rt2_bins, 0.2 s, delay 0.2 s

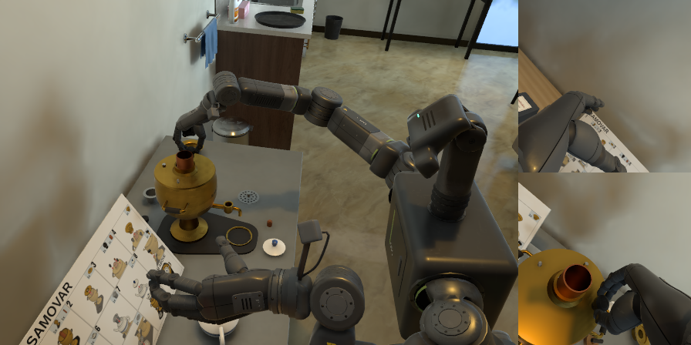R 658 -311 285, -1 0 -100, 100 6 -1, 20, tips 15 29 124, 24 64 125, 6 64 125, -10 40 61, -21 39 55. L 492 242 465, 73 -64 -24, -66 -75 -1, 96, tips 15 12 123, 21 -106 124, 4 -106 125, -13 -107 122, -28 -104 102. Base. Camera 362 611 921, 8 -80 -60, -99 -14 6

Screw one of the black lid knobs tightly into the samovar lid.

0 129 128 128 127 127 43 240 128 125 130 128 130 128 128 130 129 128 128 127 127 128 127 128 128 128 128 128 128 0 128 128 128 128 128 128 128 128 128 128 128 128 128 128 128 128 128 128
